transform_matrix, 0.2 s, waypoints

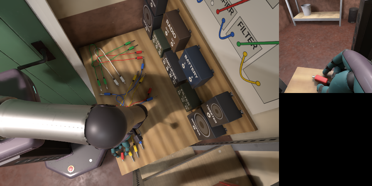R 349 -235 14, -9 -64 -77, -99 15 0, 12, tips 15 28 124, 15 67 125, 6 44 73, -10 40 65, -21 39 59. Base. Camera 404 -233 892, 15 27 -95, 92 -38 4
matrix: -0.113 -0.989 -0.092 0.349 -0.758 0.146 -0.636 -0.235 0.643 -0.003 -0.766 0.014; gripper: 0.012; thumb: 0.015 0.028 0.124; index: 0.015 0.067 0.125; middle: 0.006 0.044 0.073; ring: -0.010 0.040 0.065; little: -0.021 0.039 0.059
base: 0.000 0.000 0.000

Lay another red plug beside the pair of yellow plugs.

matrix: -0.108 -0.990 -0.087 0.350 -0.759 0.139 -0.637 -0.231 0.643 -0.003 -0.766 0.041; gripper: 0.014; thumb: 0.015 0.026 0.124; index: 0.015 0.066 0.125; middle: 0.006 0.044 0.074; ring: -0.010 0.040 0.066; little: -0.021 0.039 0.060
base: 0.000 0.000 0.001
